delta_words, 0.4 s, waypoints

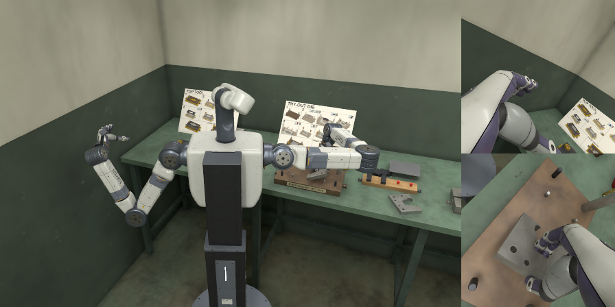R 457 989 1544, 38 92 -11, -86 40 34, 35, tips 16 25 124, 24 75 126, 6 75 126, -10 43 56, -22 42 51. L -542 720 1476, 54 23 81, 76 28 -59, 96, tips 15 12 123, 21 -106 124, 4 -106 125, -13 -107 122, -28 -104 102. Base. Camera 1075, -1 50 87, 100 3 0

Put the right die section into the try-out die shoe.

R right 5 down 10 near 4 tipaway 5 tipleft 12 close 15t503531489i498478494m500479492r500500500l501499501 L left 2 down 1 tipaway 0 B500500500
